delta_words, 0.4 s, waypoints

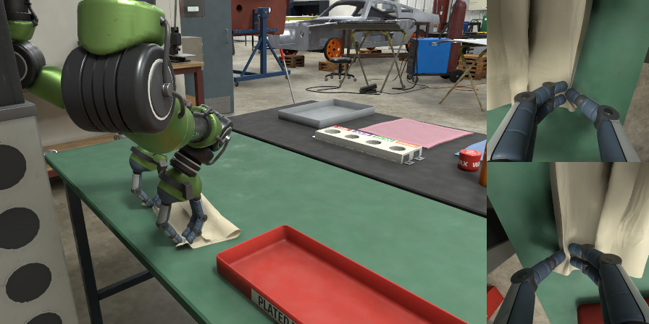R -136 433 728, -1 100 -1, 85 2 53, 5, tips 0 -12 146, 12 9 146, -12 10 146. L -236 434 898, -1 100 -1, -85 -2 -53, 0, tips 0 6 145, 12 -9 146, -12 -9 146. Base. Camera 450, -1 35 94, 100 2 0

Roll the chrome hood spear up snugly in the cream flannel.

R right 3 up 1 away 2 tipaway 0 close 5t500506500i500493500m500493500 L right 3 up 1 away 2t500499500i500506500m500506500 B500500500
